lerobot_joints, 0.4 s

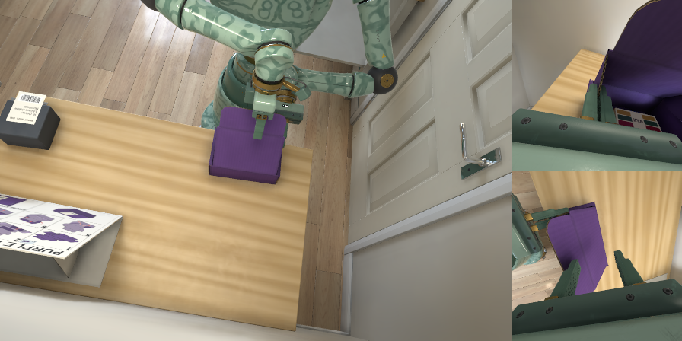R joints 106 3 -92 76 117 -102 12, 538 45 236, 26 3 -96, 96 6 26, 56. L joints 51 34 -87 119 2 -108 127, 507 121 110, 98 7 -20, 8 -100 2, 2. Torso joints 339. Base. Camera 966 18 948, -39 5 -92, -16 98 13
{"right_j1.pos": 106.1, "right_j2.pos": 2.7, "right_j3.pos": -91.8, "right_j4.pos": 75.8, "right_j5.pos": 117.2, "right_j6.pos": -102.5, "right_j7.pos": 11.8, "right_grip.pos": 51, "left_j1.pos": 51.1, "left_j2.pos": 33.7, "left_j3.pos": -87.1, "left_j4.pos": 118.6, "left_j5.pos": 1.8, "left_j6.pos": -107.6, "left_j7.pos": 127.3, "left_grip.pos": 2, "t1.pos": 338.6, "forward.pos": 0.0, "left.pos": 0.0, "turn_left.pos": 0.0}

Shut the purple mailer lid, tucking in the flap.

{"right_j1.pos": 105.3, "right_j2.pos": 3.8, "right_j3.pos": -92.4, "right_j4.pos": 79.3, "right_j5.pos": 118.3, "right_j6.pos": -102.2, "right_j7.pos": 14.0, "right_grip.pos": 51, "left_j1.pos": 51.1, "left_j2.pos": 33.8, "left_j3.pos": -86.9, "left_j4.pos": 118.6, "left_j5.pos": 2.4, "left_j6.pos": -107.2, "left_j7.pos": 127.2, "left_grip.pos": 0, "t1.pos": 338.6, "forward.pos": 0.0, "left.pos": 0.0, "turn_left.pos": 0.0}
